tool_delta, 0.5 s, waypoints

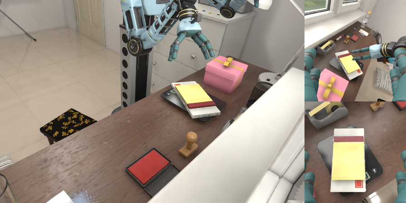R 164 305 712, 16 80 -57, -96 0 -27, 112, tips 19 -74 126, 19 74 126, -19 74 127, -19 -74 126. L 370 106 908, -43 33 -84, -88 -36 31, 112, tips 19 66 131, 19 -66 131, -19 -66 131, -19 66 131. Camera 485, 4 58 81, 100 -7 0

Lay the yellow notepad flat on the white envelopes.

done
